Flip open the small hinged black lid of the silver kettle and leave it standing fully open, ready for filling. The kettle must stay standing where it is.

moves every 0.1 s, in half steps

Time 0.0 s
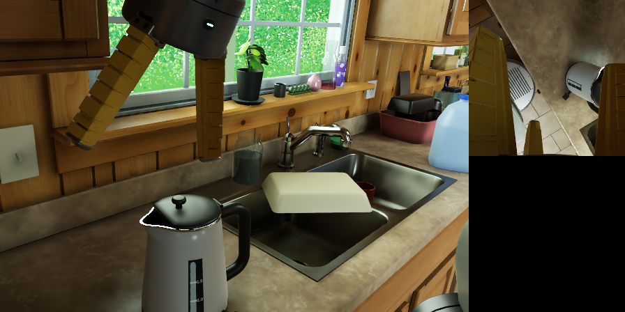C520 R478529339464593507450474582101e563493323

R501500504
R501504504
R499516503e500516500
R499530503e498532501
R499542503e500542500
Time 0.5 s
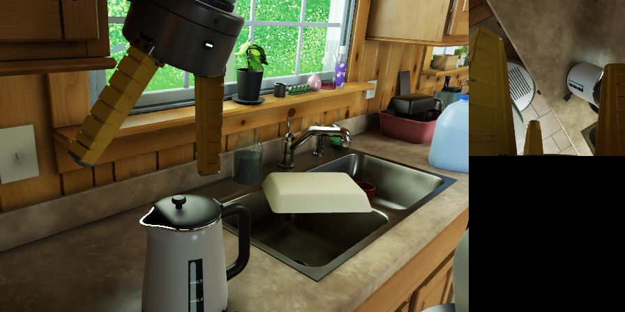C520 R478532339464593507450474582101e563496323

R501552504e504542499
R501552504e504542499
R501544504e502542499
R501538502e500542500
R501540502e500542500
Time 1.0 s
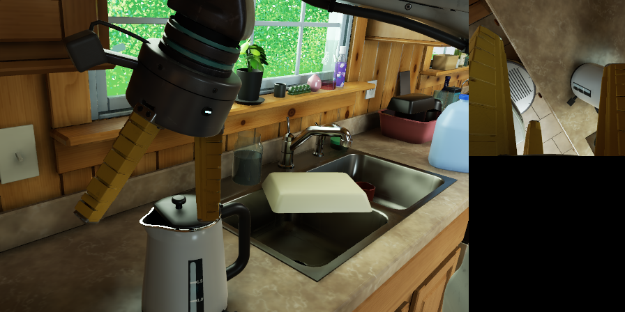C520 R478545339463593507450474582101e563507323

R499542503e498542501
R500540504e498542501
R500542504e500542500
R501542502e500542500
R501534502e498542501
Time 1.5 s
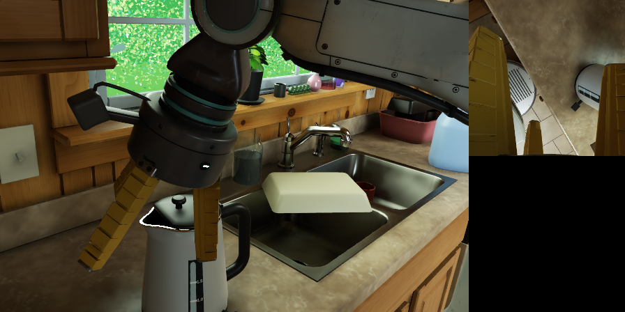C520 R478557339464593507450474582101e563519323

R501518502e496534501
hold
hold
hold
hold
hold
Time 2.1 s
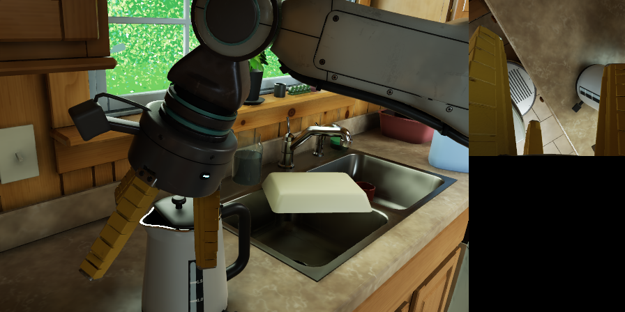C520 R478559339464593507450474582101e563523323

R510502524503502503496
R519502548507502506488
R526500569512502508500
R529500583516504509479
R530504591519504510500
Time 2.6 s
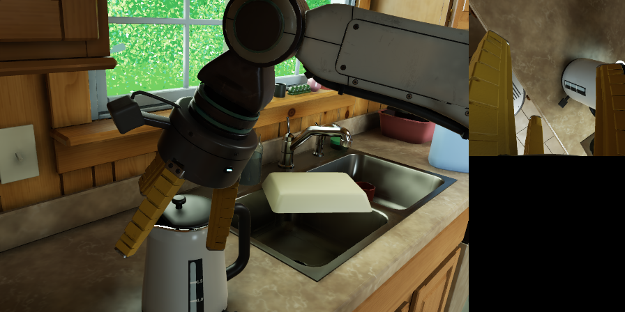C520 R483559351459590515453465581088e568523321

R529508594521502509482
R524510598525500507500
R521512599526498507486
R518516598529496503500
R514518598531494503484
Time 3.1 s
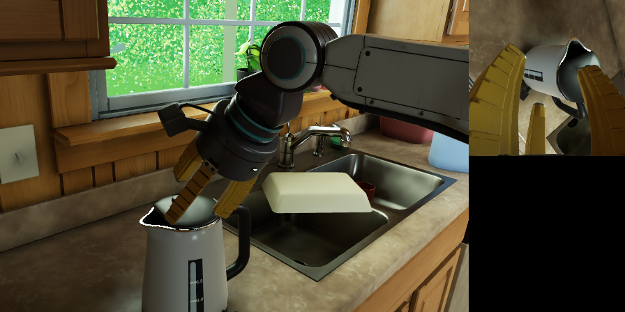C520 R488562374453582534455445571062e570524316

R508522594532492500500
R502524585532490498489
R498522565525490498500
R499516546518492497500
R500508528510496498500
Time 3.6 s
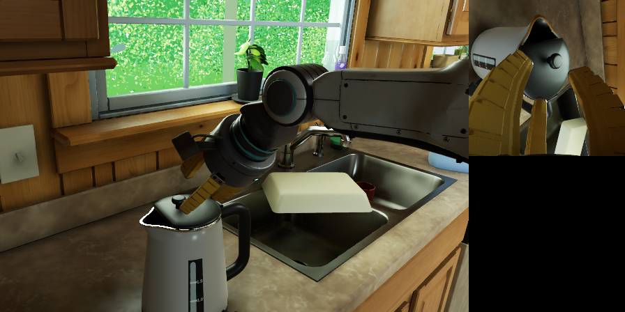C520 R488567392451573548449431552047e566523317

hold
hold
hold
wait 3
R500502504
hold
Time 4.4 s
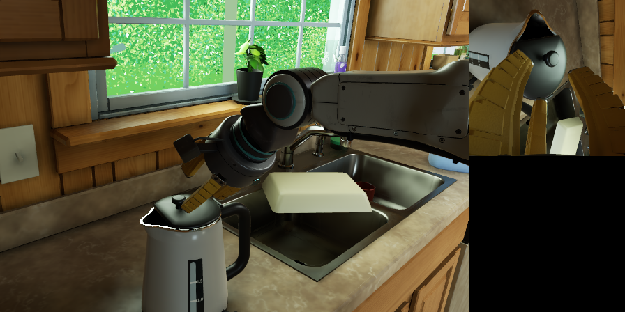C520 R489567393451572549449430550047e566523317

hold
hold
R485508517500500500497
R470518532
R460528540
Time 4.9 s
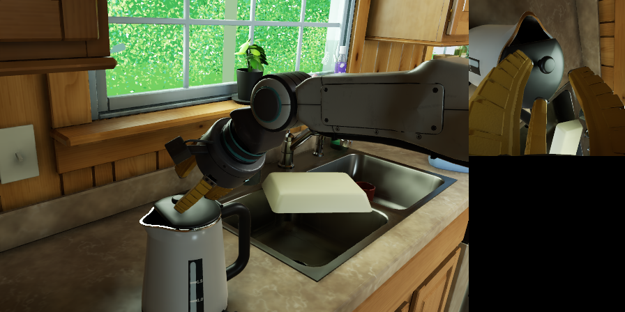C520 R484570398451572549449431550047e562523320

R460528540
R469524530
R480516519
R493508509
hold
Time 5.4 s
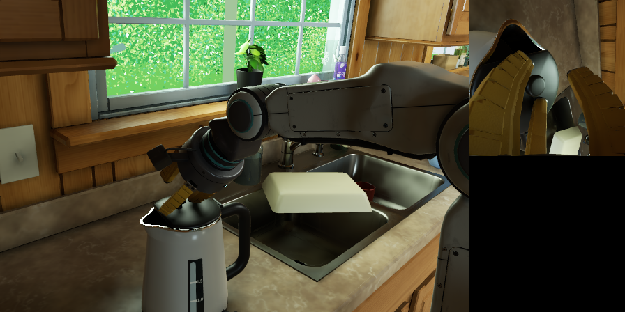C520 R479575403451572549449431550046e556523327

hold
R501500502
R499500503500500500485
R500504500
R499506498500500500481
R499506498
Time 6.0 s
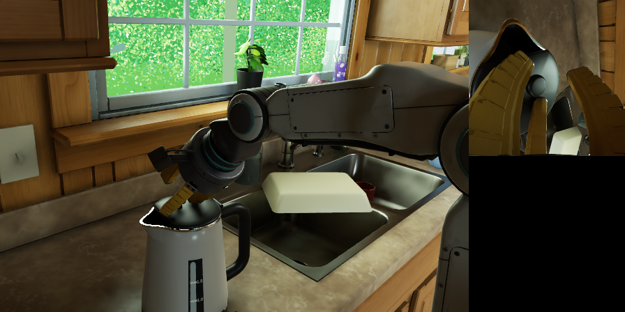C520 R479575403450572549449430550043e556523327

R499508498
hold
R498506501
hold
R499504503498502501493
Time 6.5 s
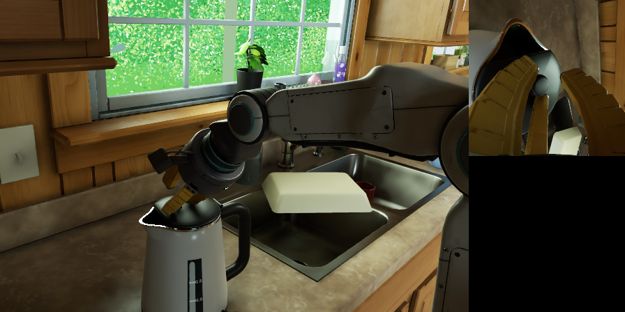C520 R479575403451572549448430550031e556523327

R498504501
hold
hold
hold
hold
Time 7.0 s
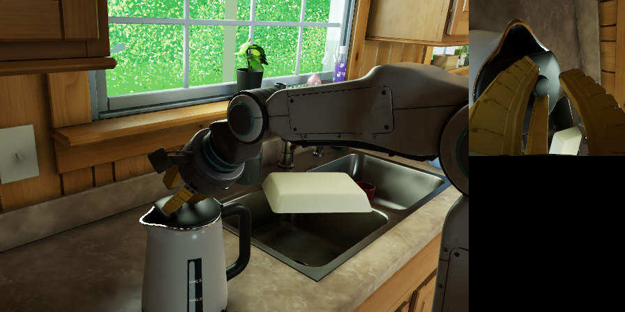C520 R479575403451572549448430550028e556523327

hold
hold
R500502500501500504500
R502498499506502509507
R504494499509506516500
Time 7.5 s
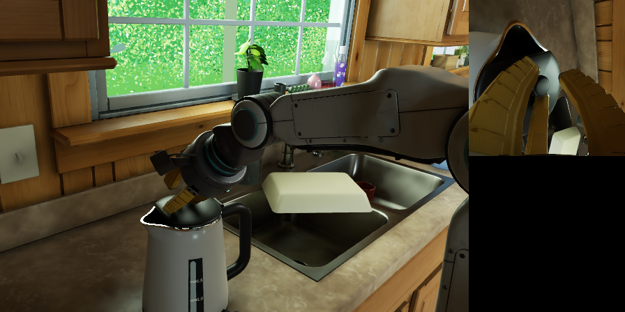C520 R479575403448568552452427548027e557523326

R504490500510508526500
R505488502513510532500
R505488502509512533500
R506488504507512534500
R506488504507512534500
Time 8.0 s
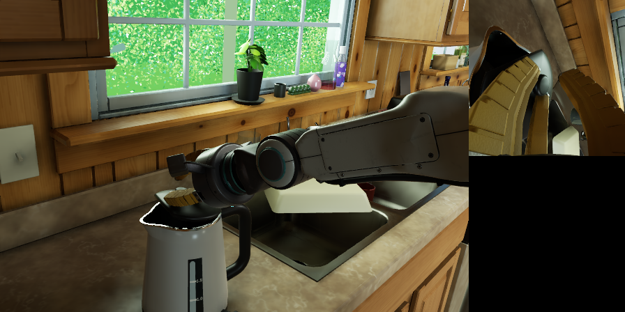C520 R481571403438545564480412543027e563523320

R507486506505512535500
R507486506503510535500
R509486507503510535500
R510486509501510534500
R510486509497510536500
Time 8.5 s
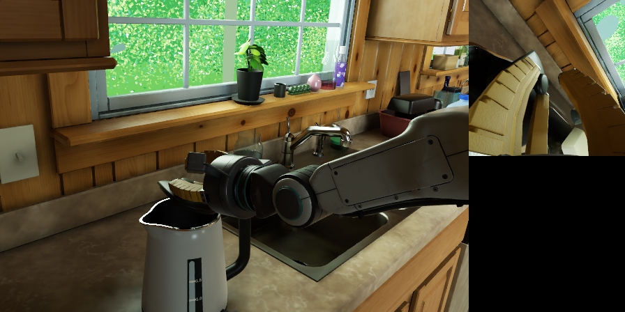C520 R483567404433523571513409541027e564523318

R513486510494510535500
R513486512493510535500
R514488514490510534500
R516488513487508533500
R517490515485508532500
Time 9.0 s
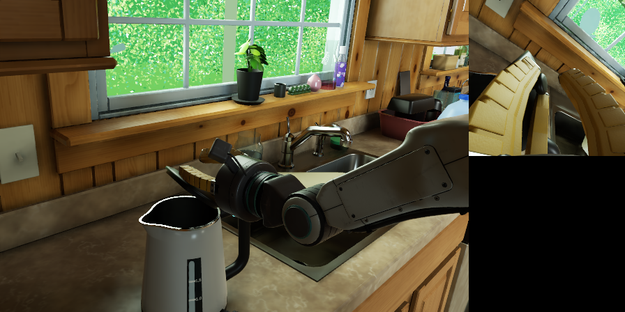C520 R487564406435509575540420545027e564523318

R519490516483508533500
R519492516482508531500
R519494516480508530500
R519494516480508530500
R520496518480508530500
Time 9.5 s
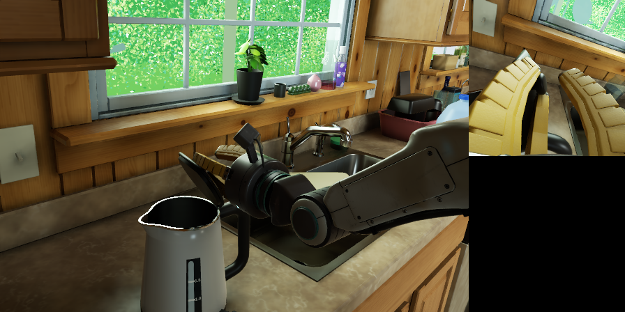C520 R493562410439504579565446553027e564523318

R522498517478508530500
R522500517478508530500
R522502517477508529500
R519504516480508525500
R517504515484506519500
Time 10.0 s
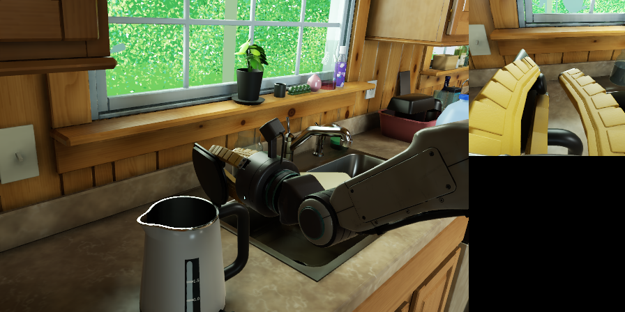C520 R498562413443503582579475555027e564523317

R512502513490504513500
R506502510
hold
hold
hold
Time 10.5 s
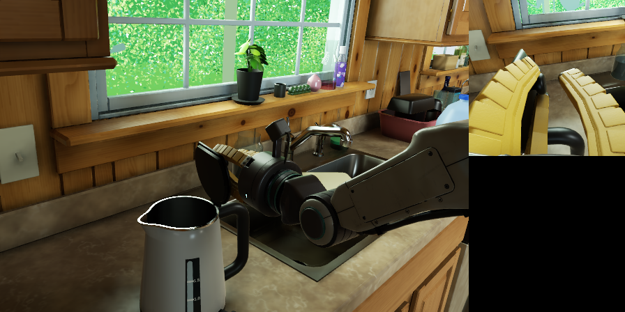C520 R499562413445503583581479555027e563523317

R501500504499500498510
R503500503499500498508
R507500501
R510500498500502500517
R515500494497502499500
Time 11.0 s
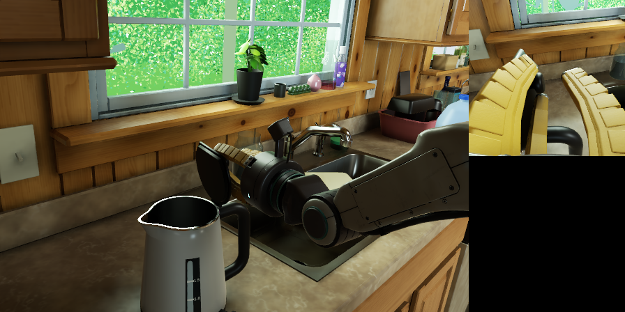C520 R500562413445503584581479554036e564523316

R518500491495502498523
R528492484488504492500
R537486479480506487532
R545472471474506483500
R546460471469506482535
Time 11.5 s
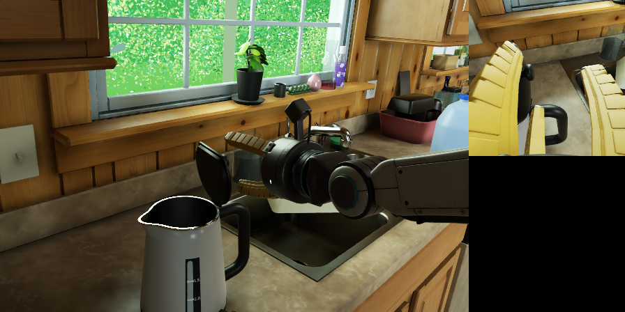C520 R509557407450522584581479554074e572526303

R545450473468506480500
R539450478467506481522
R527458482472504483500
R518472491478504489500
R508488499487502494500
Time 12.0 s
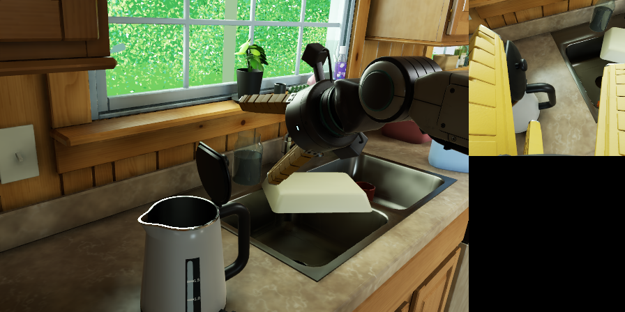C520 R517546401458547578581482555101e574529296

hold
R499500503
hold
hold
hold
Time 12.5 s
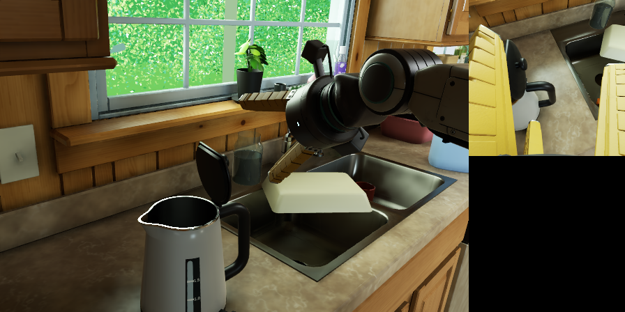C520 R517546401458548577581482555101e574528297

hold
hold
hold
hold
hold
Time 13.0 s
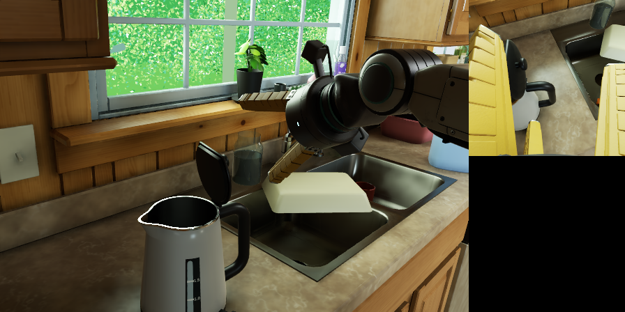C520 R517546401458548577581482555101e574528297

done
